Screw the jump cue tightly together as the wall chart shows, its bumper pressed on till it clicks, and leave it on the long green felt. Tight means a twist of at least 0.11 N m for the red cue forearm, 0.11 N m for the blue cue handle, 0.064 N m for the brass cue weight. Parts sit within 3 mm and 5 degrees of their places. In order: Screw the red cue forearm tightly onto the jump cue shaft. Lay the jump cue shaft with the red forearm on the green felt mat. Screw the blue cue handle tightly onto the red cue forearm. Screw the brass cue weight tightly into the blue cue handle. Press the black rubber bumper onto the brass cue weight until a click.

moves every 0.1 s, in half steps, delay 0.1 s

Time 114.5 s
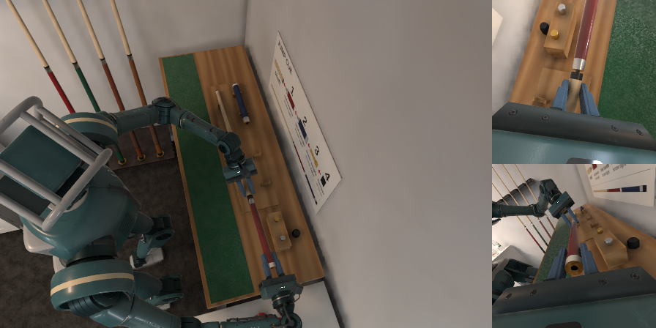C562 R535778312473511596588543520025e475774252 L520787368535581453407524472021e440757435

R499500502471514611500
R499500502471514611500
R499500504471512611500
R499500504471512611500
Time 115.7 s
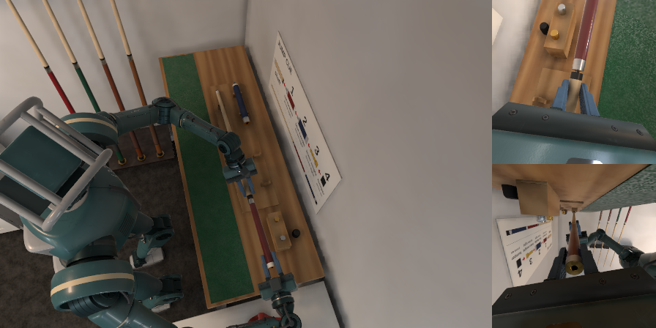C562 R535778312474510596404507474025e475771245 L520787368535581453407524472021e440757435

R497498503469512611500
R497500503468510609500
R497500503470510607500
R497498503475508589500
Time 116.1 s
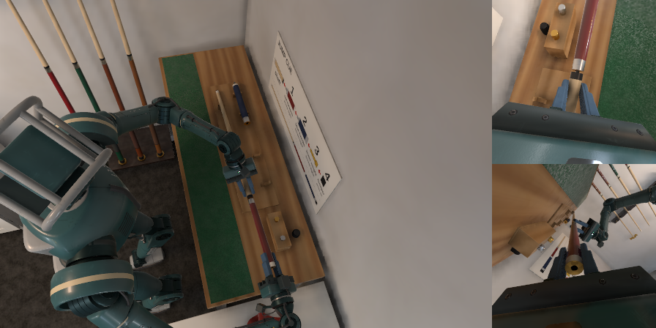C562 R535778312475510596430429489025e476768241 L520787368535581453407524472021e440757435

R497498503483506562514
R499498502490502534505
hold
hold
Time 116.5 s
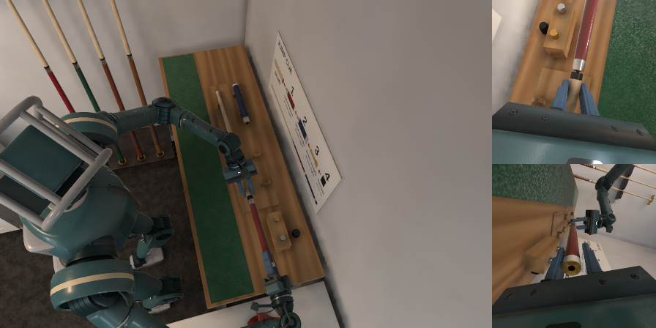C562 R535778312474511596454411497031e476766240 L520787368535581453407524472021e440757435

R498500500502498491509
R500500500513494453500e496512509
R500502500524490409500
R500502500529488389500
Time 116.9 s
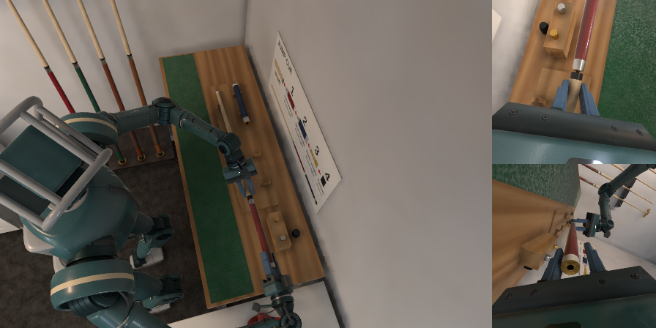C562 R535778312474511596427433488040e476768242 L520788368535581453407524472021e440757435

R502500500533486386500
R502500500531486387500
R502500500531488387500
R500500500532486384500e497514519
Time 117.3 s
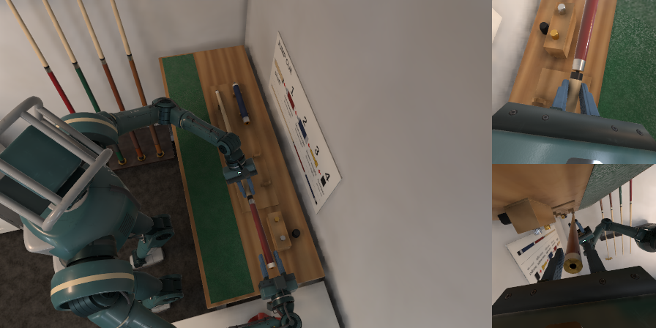C562 R535778312474510596405515473040e475770245 L520787368535581453407524472021e440757435

R500500500530486385500
R500500502531488387500
R500498500531486387500
R502498500531486387500
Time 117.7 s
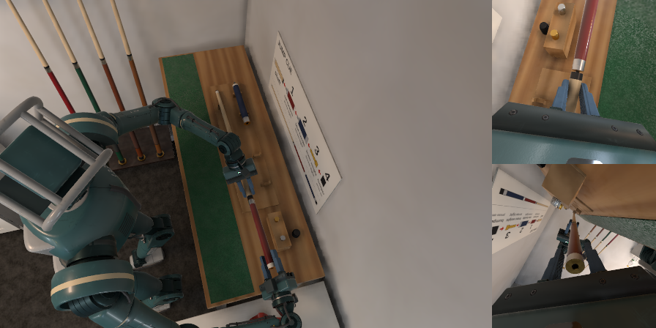C562 R535778312473510596455587478040e475773248 L520787368535581453407524472021e440757435

R502498500531486387500
R500500500531486387500e498508517
R500498500533488386500
R498498500533486386500
